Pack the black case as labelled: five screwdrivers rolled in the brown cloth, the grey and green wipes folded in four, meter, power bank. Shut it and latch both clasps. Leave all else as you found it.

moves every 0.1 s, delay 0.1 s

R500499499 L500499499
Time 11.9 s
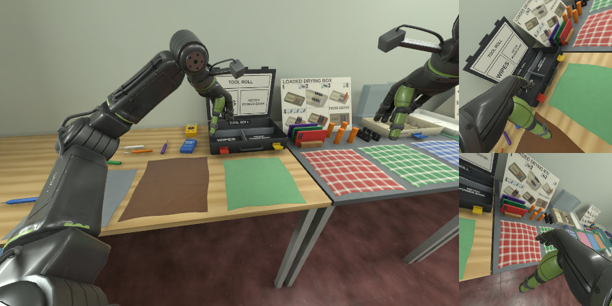C533 R599541341501600500543499590096t515488623i521606624m504606625r487607622l472604602e612533258 L498554369499600500456500410096t515512623i521394624m504394625r487393622l472396602e427546326 E527533

E490509
E465531
E434559
E413578
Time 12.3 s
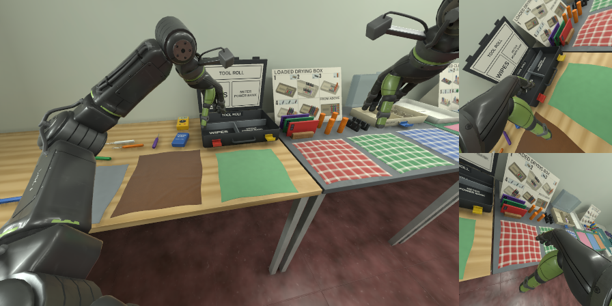C537 R589539349501600500536500593096t515488623i521606624m504606625r487607622l472604602e609531267 L487552368499600500464500407096t515512623i521394624m504394625r487393622l472396602e419544320 E522537

E411579
E432561
hold
hold
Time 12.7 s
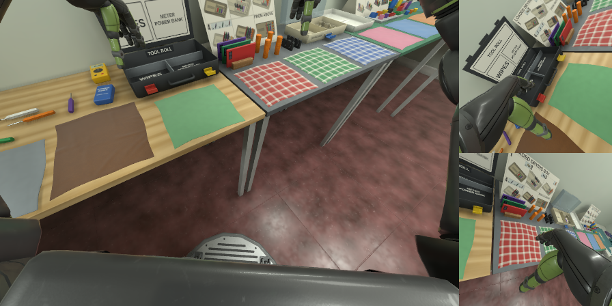C555 R543533373501600500502500600096t515488623i521606624m504606625r487607622l472604602e589525303 L440546357499600500497500400096t515512623i521394624m504394625r487393622l472396602e393538289 E502555

hold
hold
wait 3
R501497499 L501497499
R501492499e500494500 L501492499e500493501
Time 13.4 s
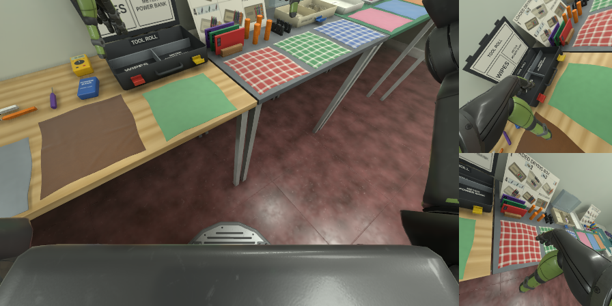C557 R538532375501600500499500600096t515488623i521606624m504606625r487607622l472604602e587524306 L436545355499600500501500400096t515512623i521394624m504394625r487393622l472396602e391537285 E500557

R501485498e501486500 L501484499e500485500
R501478498e500480500 L501478499e500480500
R501474499e498477500 L501474498e501478501
R501473499e498476500 L501473499e502476502
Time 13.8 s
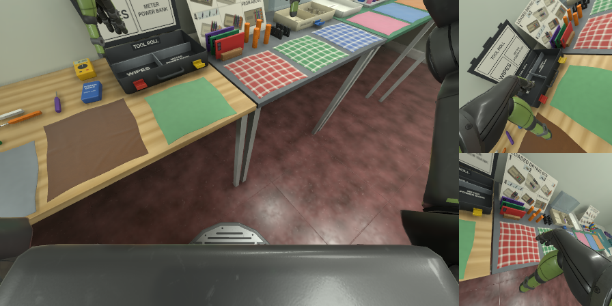C557 R539532375501600500499500600096t515488623i521606624m504606625r487607622l472604602e587524306 L436545355499600500501500400096t515512623i521394624m504394625r487393622l472396602e391537285 E500557

R501475499e499477500 L501475499e501477501
R501477499e500478500 L501477499e500478500
R501478499e500478500 L501477499e500478500
R501477499e500478500 L500476499e501478500
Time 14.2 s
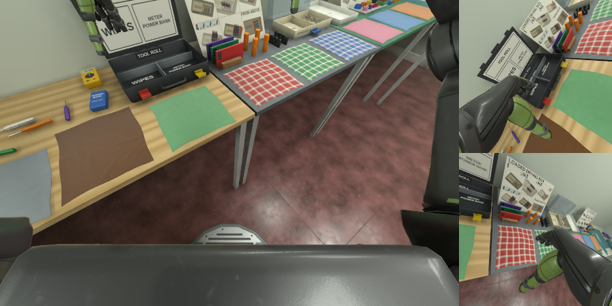C557 R539530375501600500499500600096t515488623i521606624m504606625r487607622l472604602e586523306 L436544355499600500501500400096t515512623i521394624m504394625r487393622l472396602e391537286 E500557

R501477499e499479500 L500477499e500479500
R501479498e499480500 L501479498e500480501
R501482498e500482500 L501481498e500482500
R501486499e502486501 L501486499e499485500
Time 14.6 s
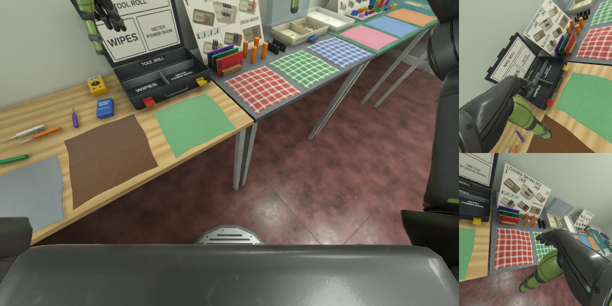C557 R539530375501600500499500600096t515488623i521606624m504606625r487607622l472604602e586523306 L436543355499600500501500400096t515512623i521394624m504394625r487393622l472396602e391536286 E500557

R501493499e502492501 L501493499e499491500
hold
hold
hold
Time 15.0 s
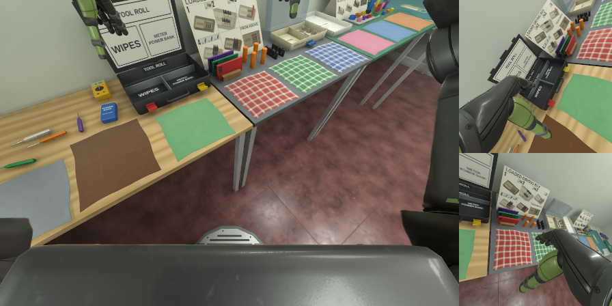C557 R539532375501600500499500600096t515488623i521606624m504606625r487607622l472604602e587524306 L436545355499600500501500400096t515512623i521394624m504394625r487393622l472396602e391537285 E500557

hold
hold
B502504506
B507511518
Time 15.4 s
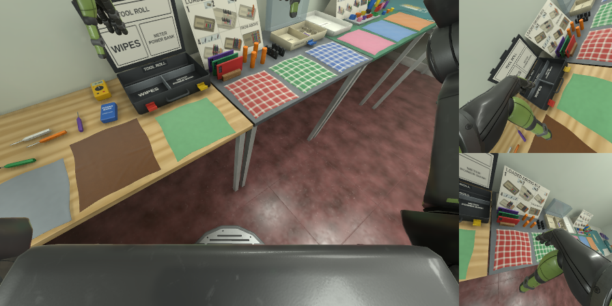C557 R539532375501600500499500600096t515488623i521606624m504606625r487607622l472604602e587524306 L436545355499600500501500400096t515512623i521394624m504394625r487393622l472396602e391537285 E500557

B513520531
B517528543
B520535554
B523541563
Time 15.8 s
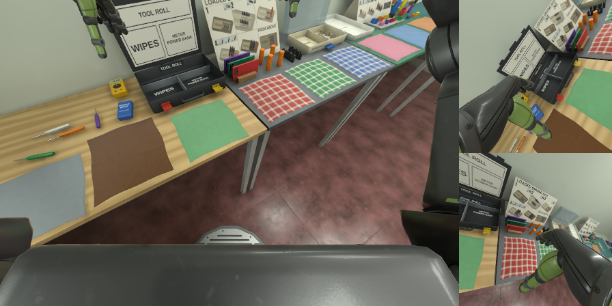C557 R538532375500600500499500600096t515488623i521606624m504606625r487607622l472604602e585524306 L435545355499600500501500400096t515512623i521394624m504394625r487393622l472396602e389537286 E500557

B526545569
B527547572
B526548573
B526547572
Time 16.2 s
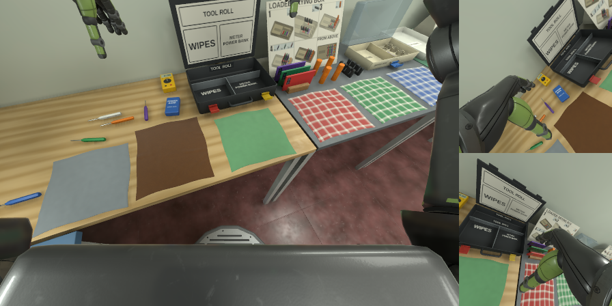C557 R539532375500600500499500600096t515488623i521606624m504606625r487607622l472604602e587524305 L436545355499600500501500400096t515512623i521394624m504394625r487393622l472396602e390537285 E500557

B525544568
B523540562
B519535553
B516527543
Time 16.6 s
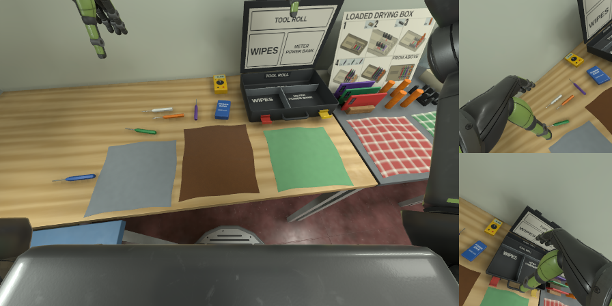C557 R539532374501600500499500600096t515488623i521606624m504606625r487607622l472604602e588524305 L436545354500600500501500400096t515512623i521394624m504394625r487393622l472396602e391537284 E500557

B512519531
B507511518
hold
hold
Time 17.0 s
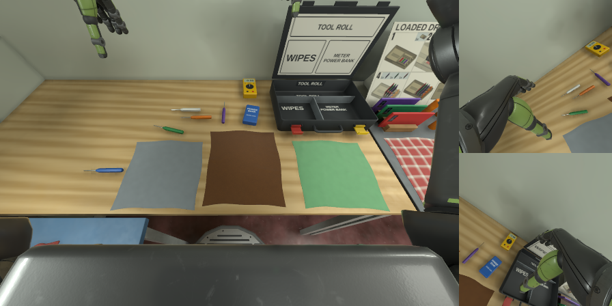C557 R539532374501600500499500600096t515488623i521606624m504606625r487607622l472604602e589524305 L437545354500600500501500400096t515512623i521394624m504394625r487393622l472396602e392537285 E500557

B500500500
E511498
E534494
E566489
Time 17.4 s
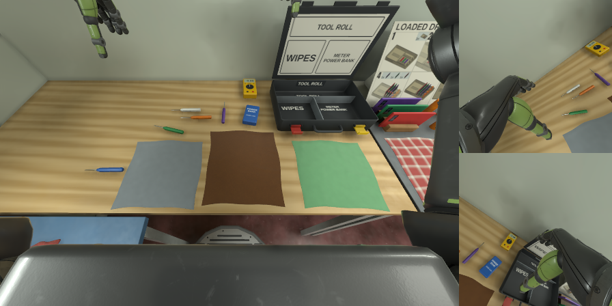C557 R540532374500600500500500600096t515488623i521606624m504606625r487607622l472604602e587524305 L437545355499600500500500400096t515512623i521394624m504394625r487393622l472396602e391537287 E501557

E598484
E625480
E643478
E651476
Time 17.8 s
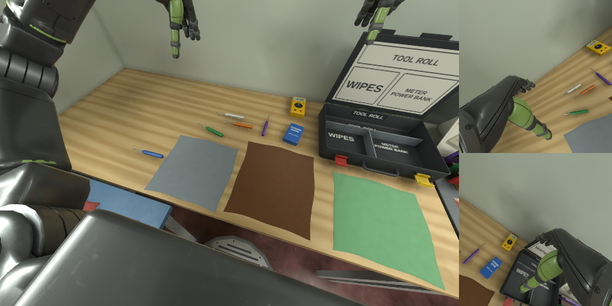C553 R589533352501600500536500593096t515488623i521606624m504606625r487607622l472604602e609525270 L486546371499600500464500407096t515512623i521394624m504394625r487393622l472396602e419538322 E522553

E648476
E635478
E612482
E581487
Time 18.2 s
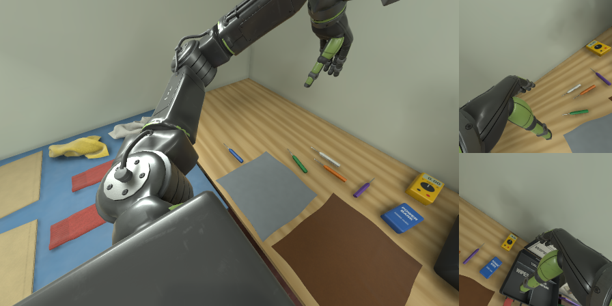C548 R645535276501600500585500553096t515488623i521606624m504606625r487607622l472604602e612527198 L575548353499600500415500447096t515512623i521394624m504394625r487393622l472396602e492540355 E559548

E547493
hold
hold
hold
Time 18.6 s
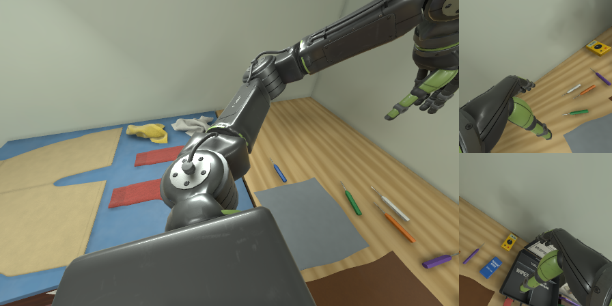C545 R653536235501600500596500528096t515488623i521606624m504606625r487607622l472604602e599528170 L606549329500600501404500473096t515512623i521394624m504394625r487393622l472396602e527541354 E575545

hold
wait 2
E497500
E483501
E456504
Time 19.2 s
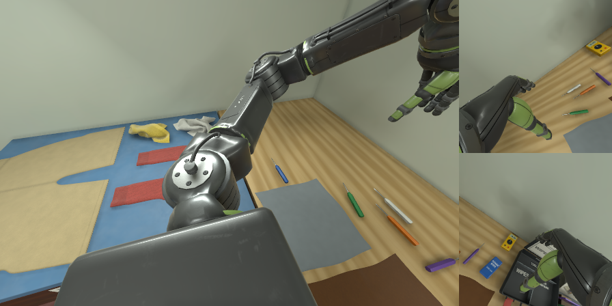C545 R653536235501600500596500528096t515488623i521606624m504606625r487607622l472604602e599528170 L606549329500600501404500473096t515512623i521394624m504394625r487393622l472396602e527541353 E575545

E424507
E393510
E369512
E354514
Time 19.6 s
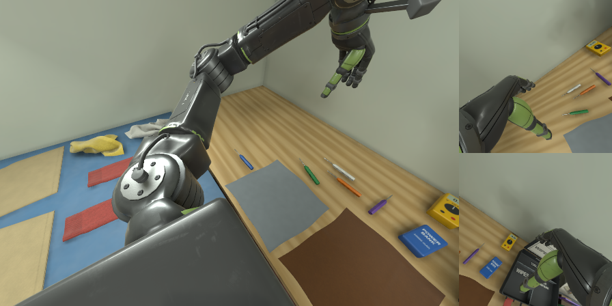C547 R642536284501600500581500558096t515488623i521606624m504606625r487607622l472604602e614528205 L567549357499600500419500442096t515512623i521394624m504394625r487393622l472396602e484541354 E555547

E349514
E355514
E371512
E397510
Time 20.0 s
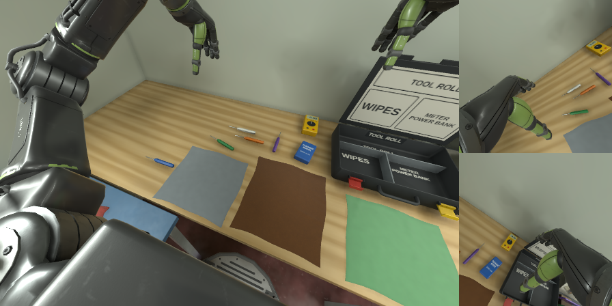C550 R581534356501600500530500596096t515488623i521606624m504606625r487607622l472604602e606526275 L477547369499600500470500405096t515512623i521394624m504394625r487393622l472396602e413539316 E518550

E430507
hold
hold
hold
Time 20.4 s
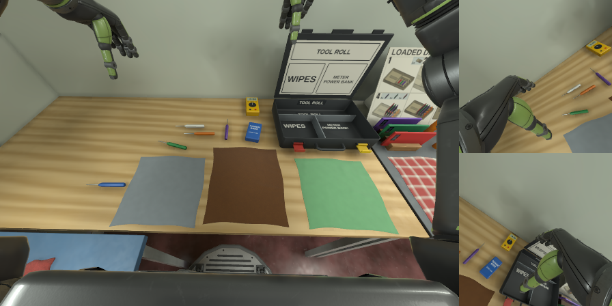C552 R540534373501600500500500600096t515488623i521606624m504606625r487607622l472604602e588526304 L437547354499600500500500400096t515512623i521394624m504394625r487393622l472396602e391539285 E501552

hold
hold
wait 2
L505516499500502500500t500496501i500502501m500501500r500505500l500503502
L509534499500504500500t500485504i500508503m500504501r500506500l500504502
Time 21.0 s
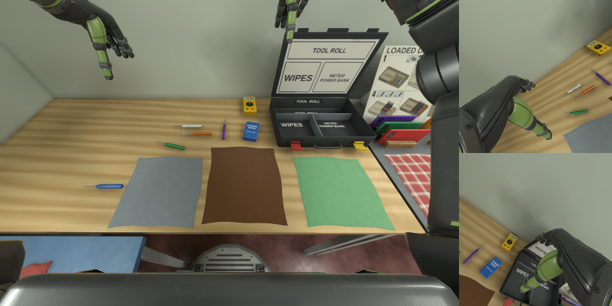C552 R539534374501600500499500600096t515488623i521606624m504606625r487607622l472604602e587526305 L436547354499600500500500400096t515512623i521394624m504394625r487393622l472396602e391539284 E500552

L510541499500505500500t500496501i500504501m500505500
L510540499500505500500t500495500i500511500m500510500r500505500l500507503
L510540498500505500500t500501499m500511500r500505500l500505503
L510540498501505500500t500493500i500506499m500511500r500510500
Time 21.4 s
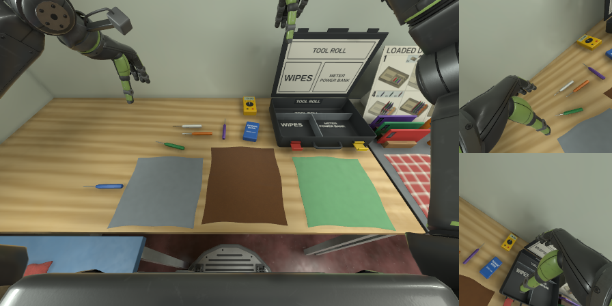C552 R539534374501600500499500600096t515488623i521606624m504606625r487607622l472604602e587526305 L441566354499600500492499400086t515505625i521405627m504402625r488401622l472402605e388547282 E500552

L511539499500505499500t500492500i500501499m500505500r500505500l501506503e495513495
Re500500500 L510539499500505499500t500494499i500504500m500509500r500509500l501509503e497513496
L510539499500505500500t500496499i500504500m500505500r500505500l500509502
L510540499500505500500t500492499i500510500m500510500r500510500l500507501
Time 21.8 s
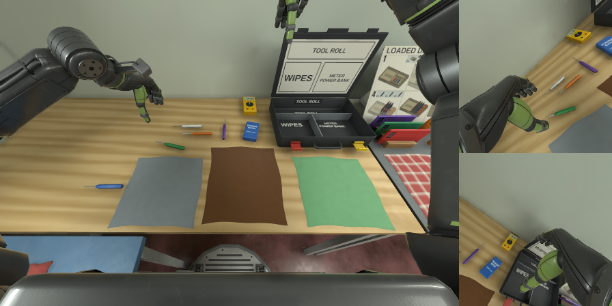C552 R539534374501600500499500600096t515488623i521606624m504606625r487607622l472604602e587526305 L445584353500600500485500401070t515496625i521410625m504412626r488410622l473411609e386554280 E500552

L510539500501505500500t500490500i500510500m500505500r500505500l500504500
L510537499501504500500t500490500i500511500m500505500r500510500l500504500
L509533498500504500500t500492500i500505500m500505500r500505500l500504500
L508529499500504500500t500497500i500505500m500506500r500505500l500504500
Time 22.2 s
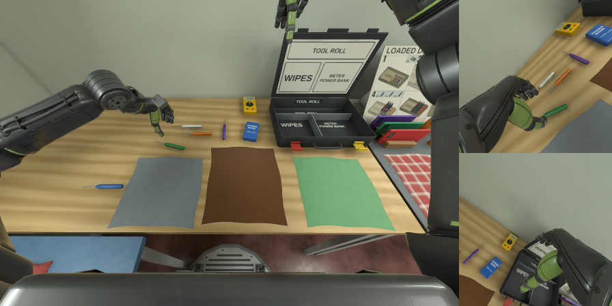C552 R539534374501600500499500600096t515488623i521606624m504606625r487607622l472604602e587526304 L449601353500600500478500403050t515486625i521422626m504419626r488420622l473418609e386561279 E500552

L506523499500503500500t500497500i500504500m500506500r500505500l500504500
L505518499500502500500t500497500i500504500m500505500r500505500l500504500
L503512499t500496500i500503500r500504500l500504500
L503507499501501500500t500497499i500503499m500502499
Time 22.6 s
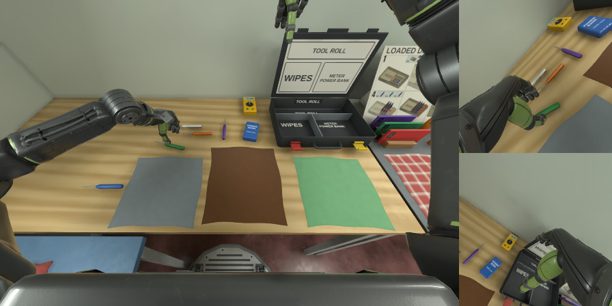C552 R539534374501600500499500600096t515488623i521606624m504606625r487607622l472604602e587526304 L451611353500600500473500404040t515482625i521427626m504427626r488425622l473423609e387566279 E500552

Lt500489498i500506499m500504499r500501500
L501500499t500499500i501500500m500501500
Li500498500m500499500
Li500497501
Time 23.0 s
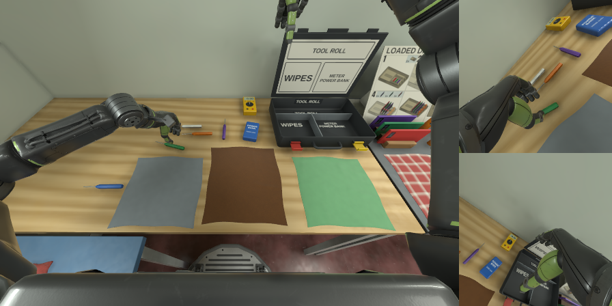C552 R539534374501600500499500600096t515488623i521606624m504606625r487607622l472604602e587526305 L452613353500600500473500404031t515476624i521430625m504429625r488427622l473425609e387567279 E500552

hold
hold
L500498499
L501497499
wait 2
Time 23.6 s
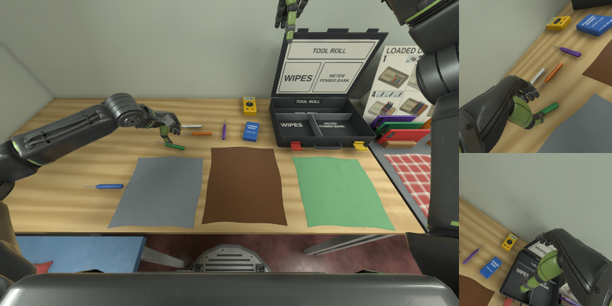C552 R539534374501600500499500600096t515488623i521606624m504606625r487607622l472604602e587526305 L452613353500600500473500404036t515479624i521428626m504427625r488427622l473425609e387567279 E500552

hold
L498509497500501500500e498501497
L496519496500502500500e497503495
L496521497500502500500
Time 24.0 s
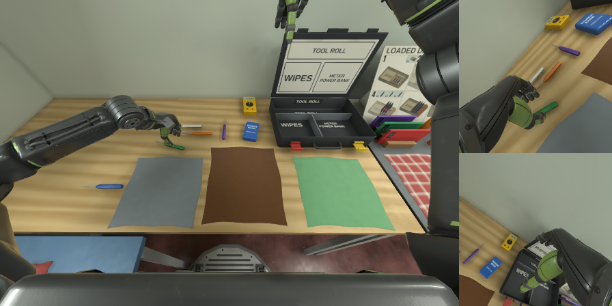C552 R539534374501600500499500600096t515488623i521606624m504606625r487607622l472604602e587526305 L451615353500600500472500404036t515479624i521428626m504427625r488427622l473425609e387567279 E500552

L498517498
L500513499
L501509499
hold
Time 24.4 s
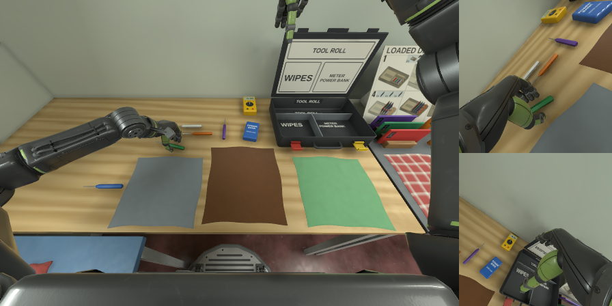C552 R539534374501600500499500600096t515488623i521606624m504606625r487607622l472604602e587526305 L450623352500600500470500404036t515479624i521428626m504427625r488427622l473425609e387569277 E500552

L501500499
hold
hold
L500501499
L499503499
